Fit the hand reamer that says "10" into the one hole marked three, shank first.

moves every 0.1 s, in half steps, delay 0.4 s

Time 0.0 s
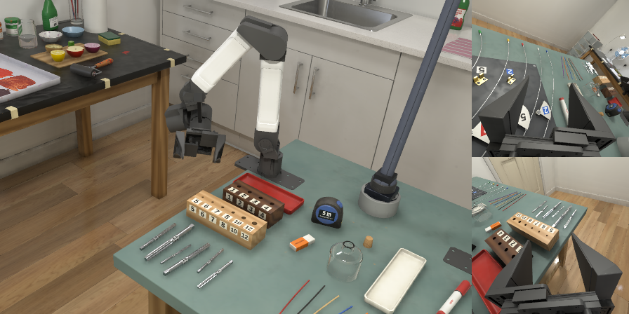C530 R486657512501538407400496498075 L629658403408530475463454581075

hold
R498500494503494509500
R497500486508486522500
R498502473514474537500
R499502458519462551493
R498502443524452566500
R500504432528444575494
R504510424530438581500
R504514418533436582493
R503522416533436582500
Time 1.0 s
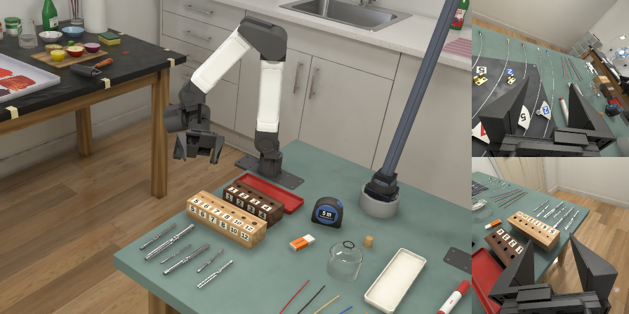C530 R487657509506540409401489489068 L629658403408530475463454581075

R500530415534436581494
R497534416533436582500
R493536417533436582495
R491538418533434582500
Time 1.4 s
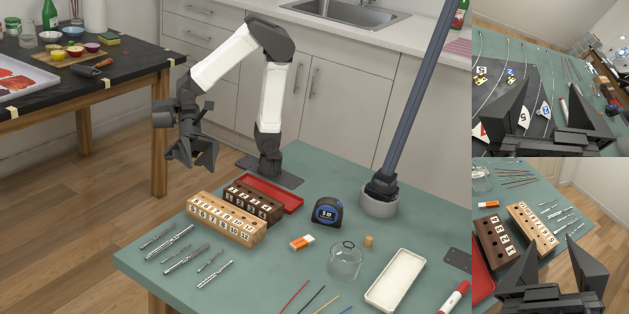C530 R489657500516551415413467464055 L629658403408530475463454581075

R490542421533434582500
R492544426534434581500
R496546433536432580500
R495546440537432578500
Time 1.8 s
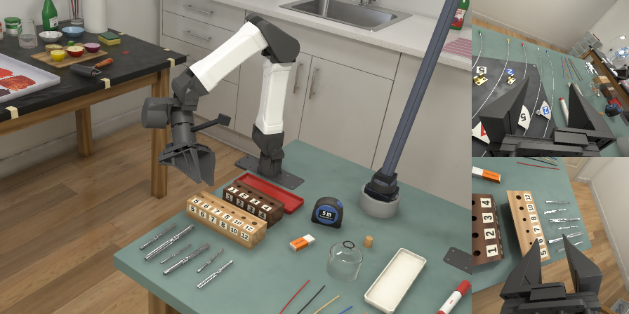C530 R491659488521565427441449438044 L629658403408530475463454581075

R495546446537432578497
R488544451536432580500
R482542451535432583500
R477540455534432586500
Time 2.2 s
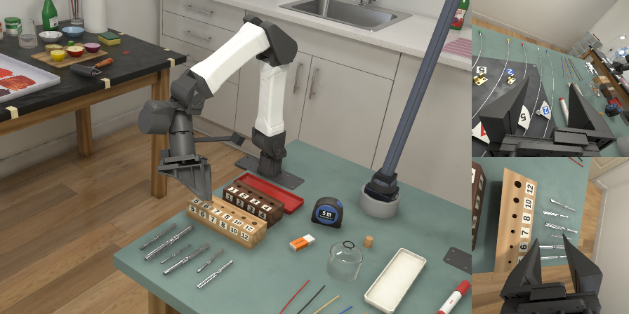C530 R494663475516581443484445418044 L629658403408530475463454581075

R475538460532432586500
R472540472532434580500
R474540486532440574500
R472536493527448562500
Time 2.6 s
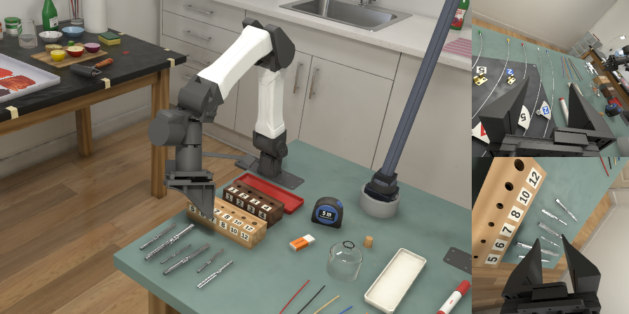C530 R495667467504590456526457414041 L629658403408530475463454581075

R471526496521458552500
R471518498515468541500
R476514498
hold
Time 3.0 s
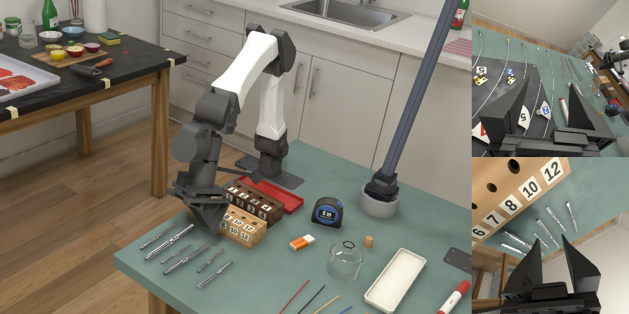C530 R495672463489593465556477420041 L629658403408530475463454581075

hold
hold
R497516503506496504500
hold
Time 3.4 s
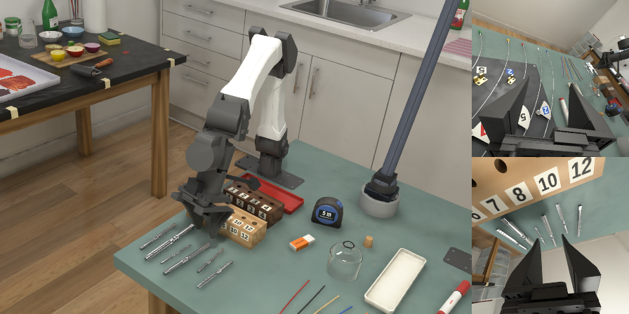C530 R493673462475592469571495430041 L629658403408530475463454581075

hold
R496534501504496500487
R491550499504496499500
R489568498
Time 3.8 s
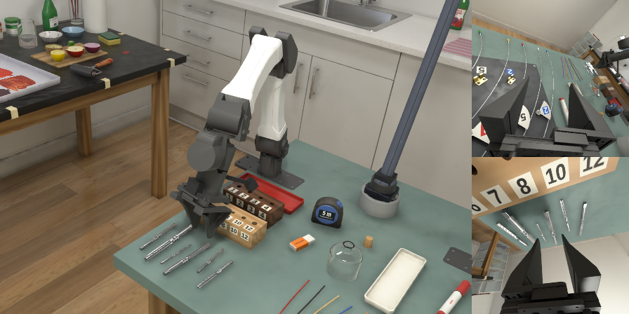C530 R492673462473591469572498431041 L629658403408530475463454581075

R489582498506494498500
R490580497
R492572495
R493562498503496497500
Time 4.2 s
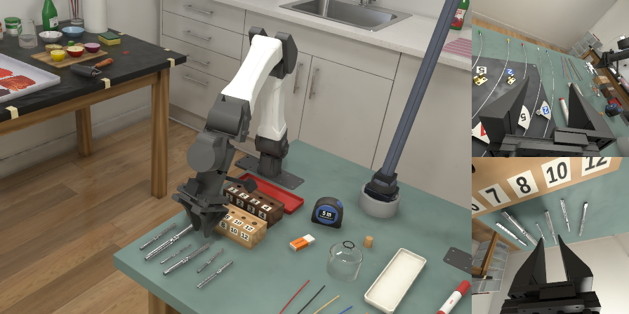C530 R491675462473591469573498431028 L629658403408530475463454581075

R497554503503498497500
R498544507505498496500
hold
R502536510505498496472
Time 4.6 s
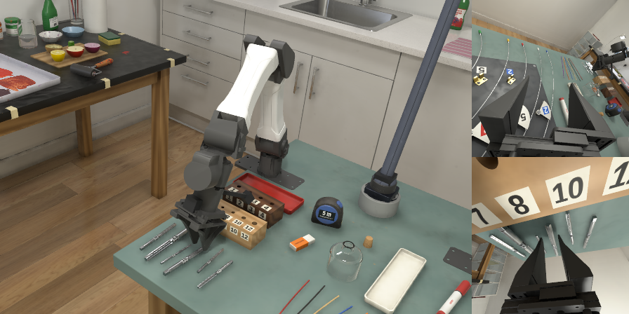C530 R490684462474592471574500432028 L629658403408530475463454581075

hold
hold
hold
hold
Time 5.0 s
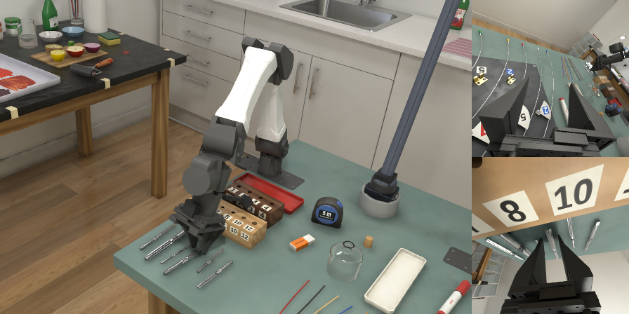C530 R490685461475592471574499433019 L629658403408530475463454581075

hold
R499492509504500499500
R501452504500500500500
R507418506498500501500
R514390510
R516374513497502503500
R514376514
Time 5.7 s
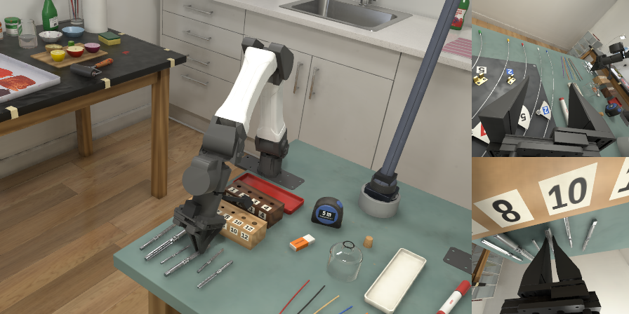C530 R491685461476592470574498433009 L629658403408530475463454581075

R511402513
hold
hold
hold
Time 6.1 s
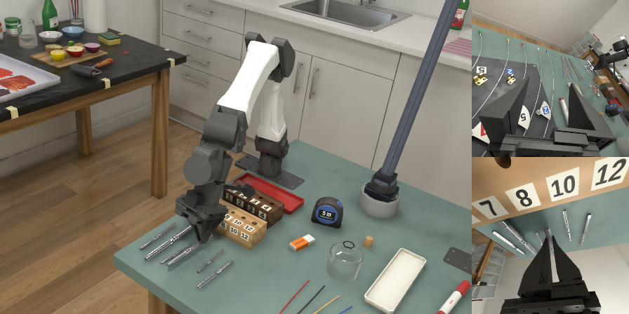C530 R492674462476592470575498433009 L629658403408530475463454581075

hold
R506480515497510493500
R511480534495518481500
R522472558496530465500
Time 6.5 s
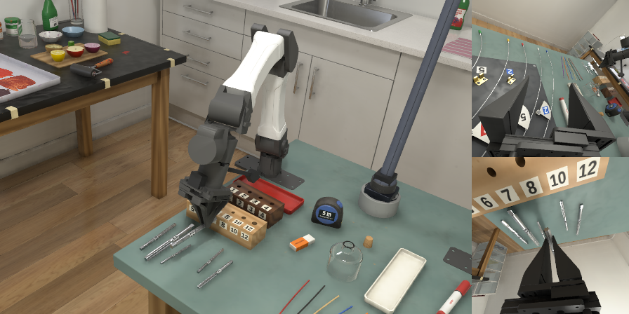C530 R494670465476593471574498433009 L629658403408530475463454581075

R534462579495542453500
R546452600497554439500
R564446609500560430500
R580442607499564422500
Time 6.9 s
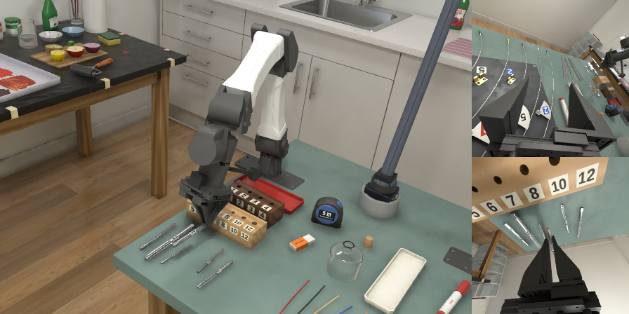C530 R494669466479594472572495431009 L629658403408530475463454581075

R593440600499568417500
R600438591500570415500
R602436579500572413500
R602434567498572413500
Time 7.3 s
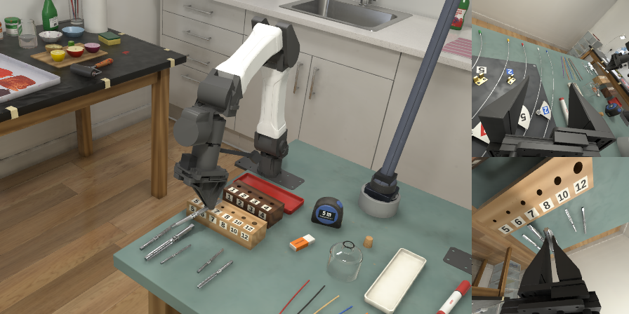C530 R495665477491596473555482419009 L629658403408530475463454581075

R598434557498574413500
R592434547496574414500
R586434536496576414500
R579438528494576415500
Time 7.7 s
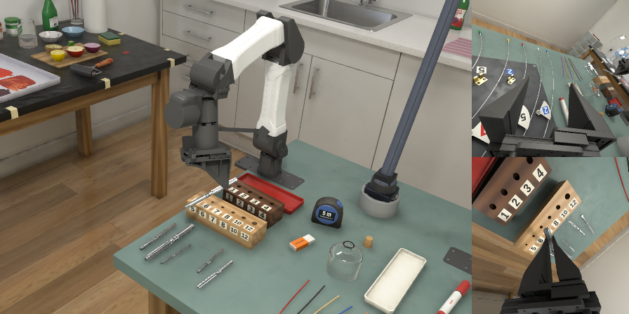C530 R505658490516595472518469407009 L629658403408530475463454581075

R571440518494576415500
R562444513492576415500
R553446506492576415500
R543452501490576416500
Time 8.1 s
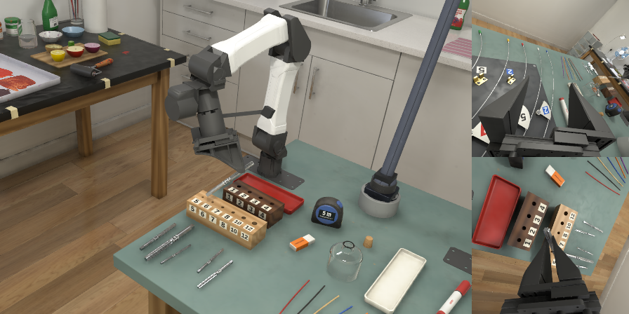C530 R514652497535586464479469407009 L629658403408530475463454581075

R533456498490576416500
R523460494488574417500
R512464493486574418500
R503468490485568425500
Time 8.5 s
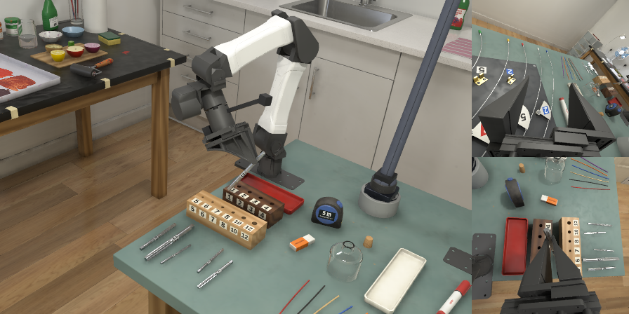C530 R521648500547573450443481420009 L629658403408530475463454581075

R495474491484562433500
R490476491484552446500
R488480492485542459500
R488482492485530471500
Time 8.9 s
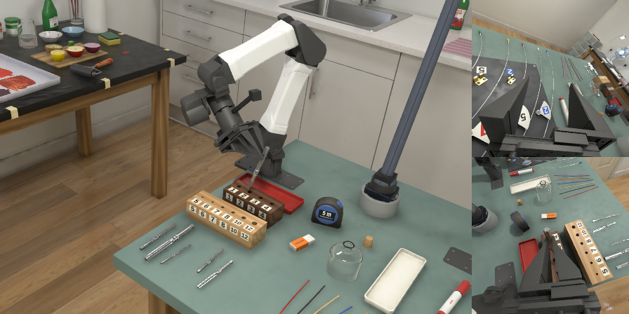C530 R524646501549556433419501441009 L629658403408530475463454581075

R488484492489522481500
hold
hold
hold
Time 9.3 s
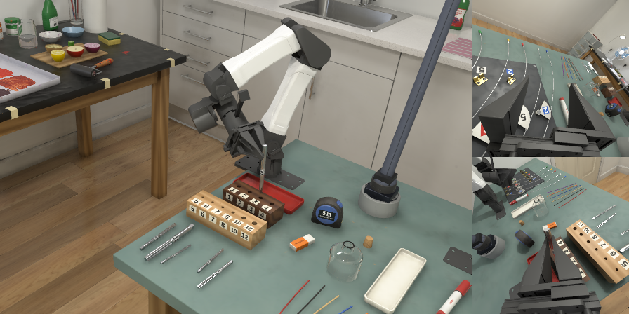C530 R523645500545544422411517457009 L629658403408530475463454581075

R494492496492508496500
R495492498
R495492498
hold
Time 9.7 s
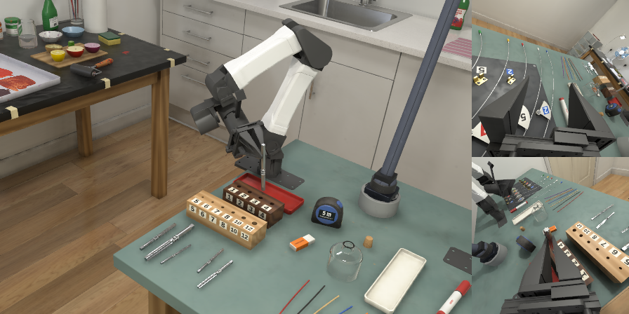C530 R523644500544541420410520461009 L629658403408530475463454581075

hold
R492504495492504495500
R488516492490504491500
R486522490489504489500
R486526490
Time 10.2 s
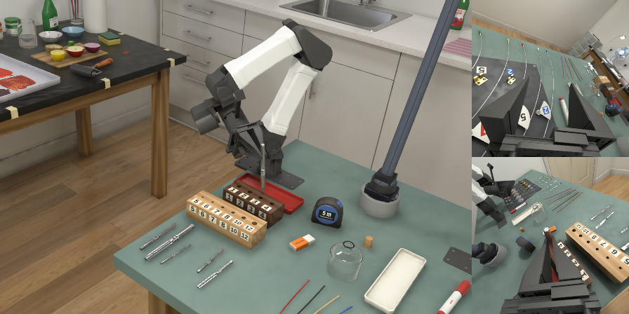C530 R523644500544541420410520461009 L629658403408530475463454581075

R489520493492502496500
R492514495494502500500
R495510498
hold
hold
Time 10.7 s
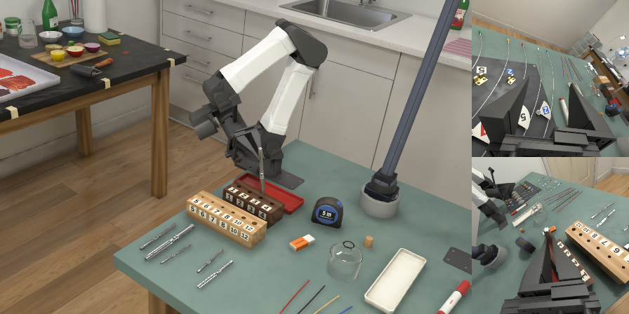C530 R521648499545538419411524462009 L629658403408530475463454581075

R499502498496500501500
hold
hold
R497498499494500507500
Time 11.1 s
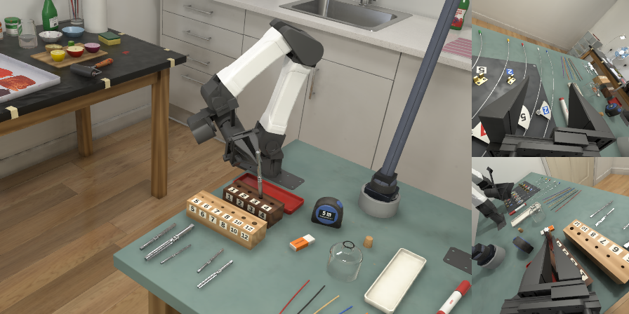C530 R521649499545538419411524462009 L629658403408530475463454581075

R495496498492502512500
R490494495
R482492492490502512500
R479492491
R479492491
R480496492492500512500
R485500495492500514500
R498504501491500521500
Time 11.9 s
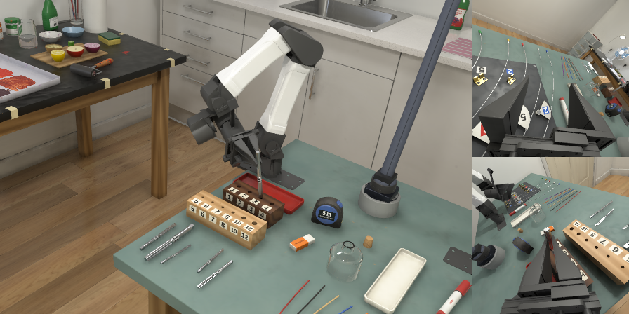C530 R521649499545537419411523462009 L629658403408530475463454581075

R511508507488500530500
R515508507
R515508507488500530500
hold
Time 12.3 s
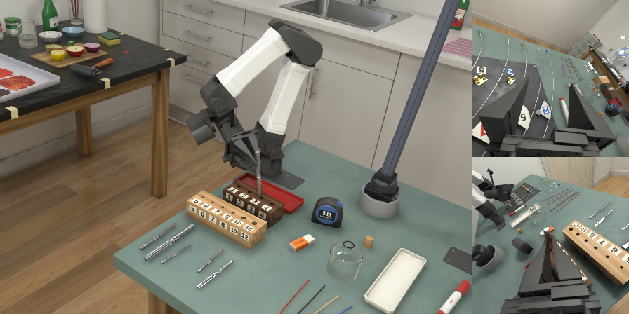C530 R520649498545537418411523462009 L629658403408530475463454581075

hold
hold
hold
R503500501492502514500
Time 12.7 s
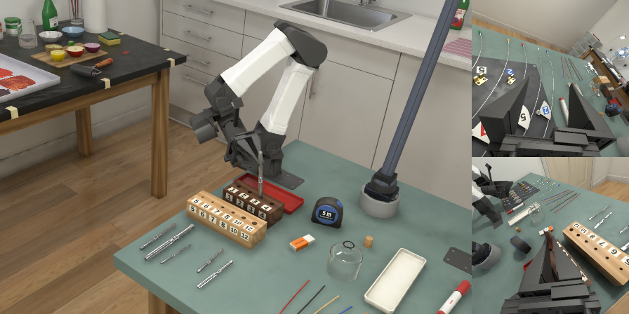C530 R522649499542538417409515461009 L629658403408530475463454581075

R508500504490500519500
R512498504488502524500
R514500503486502525500
R511506502488502519500
R507516502492502512500
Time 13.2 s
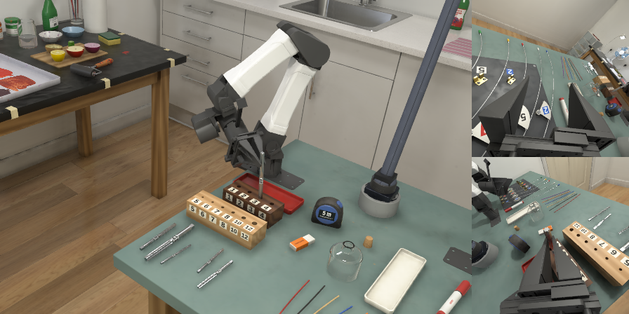C530 R523650499541538417409513461009 L629658403408530475463454581075

R502522499
R497526499
R497528499494502500500
R497528499
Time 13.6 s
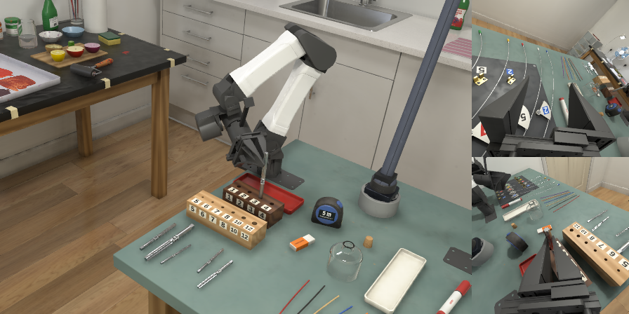C530 R525650500538539416408503460009 L629658403408530475463454581075

R498528501496502501500
R500528500497500503500
R501522502
hold
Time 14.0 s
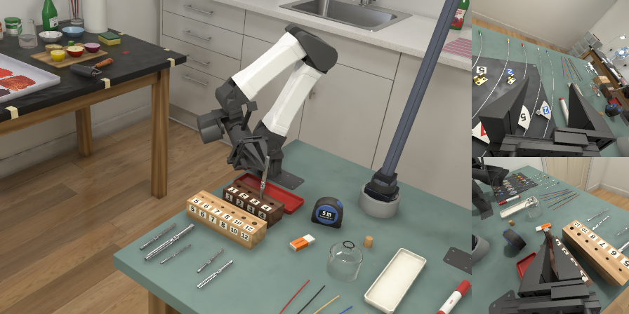C530 R525654500537539416408502460009 L629658403408530475463454581075

hold
hold
hold
R495506498501498504500
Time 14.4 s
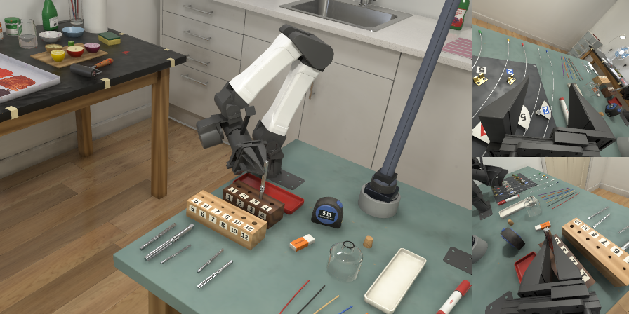C530 R525656500537538415408503461009 L629658403408530475463454581075

R492506496503498503500
R495514498504498500500
R500522500506498500500
R501524502506498500500
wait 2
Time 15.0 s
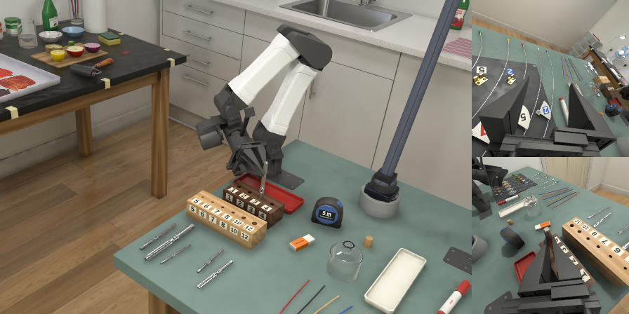C530 R525657500538538416408503460009 L629658403408530475463454581075

hold
hold
R503512501503498501515
R503506501501498502527
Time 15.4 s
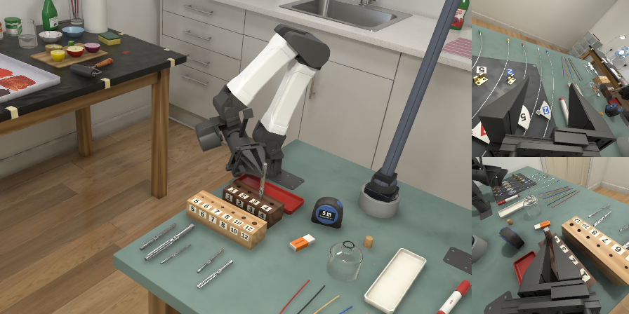C530 R525657500538538416408505460009 L629658403408530475463454581075

hold
R499500503500498500504
R485492516
R465480532501500502507
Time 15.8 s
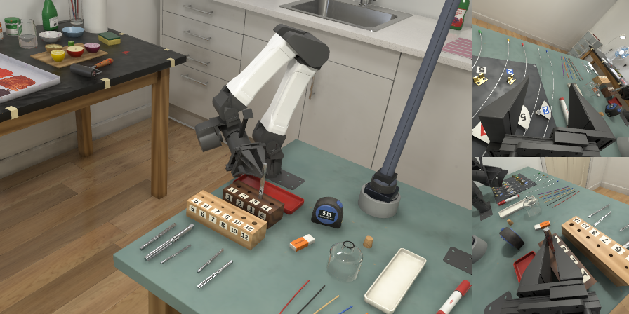C530 R525658500538538416408505460033 L629658403408530475463454581075

R428464542
R400452541502498506503
R396444526
R409444508500492500500
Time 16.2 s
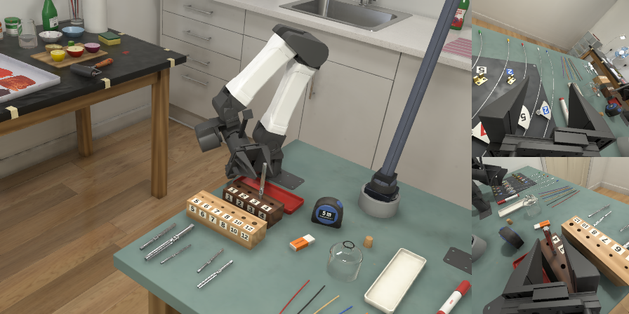C530 R524658500538538416408505461047 L629658403408530475463454581075

R439456497
hold
hold
hold
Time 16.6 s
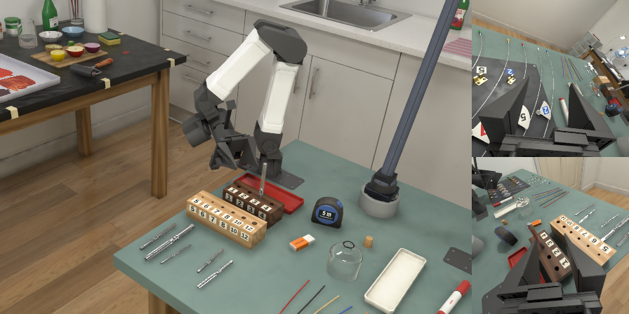C530 R510652504534539414407503464050 L629658403408530475463454581075

hold
hold
hold
hold
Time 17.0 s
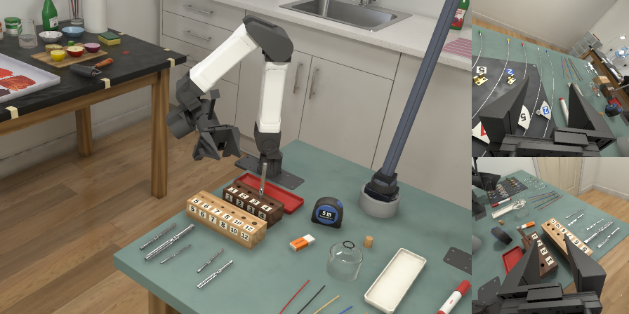C530 R504648504536538415407503462050 L629658403408530475463454581075

hold
hold
hold
hold
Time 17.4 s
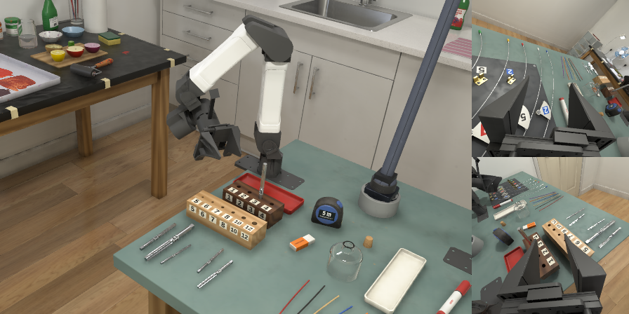C530 R504648504536538415407504462050 L629658403408530475463454581075

hold
hold
hold
hold
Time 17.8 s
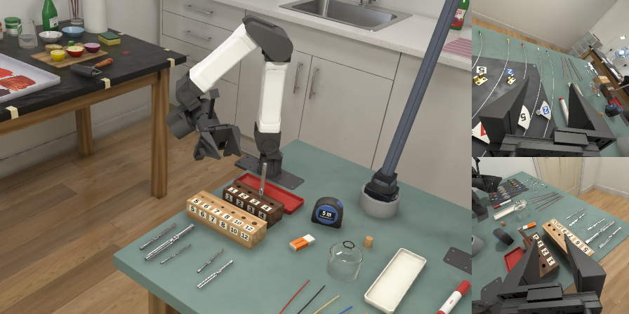C530 R504648504536538415407505462050 L629658403408530475463454581075

hold
hold
hold
hold
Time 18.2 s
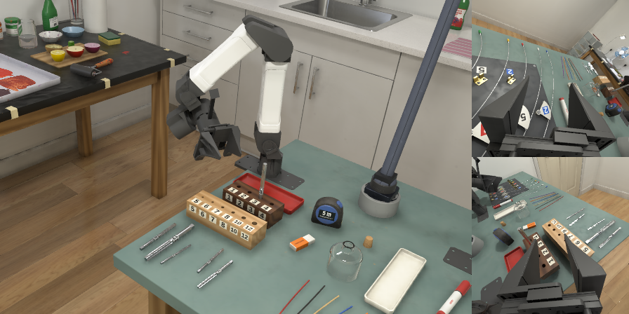C530 R504648504536538415407505462050 L629658403408530475463454581075

done
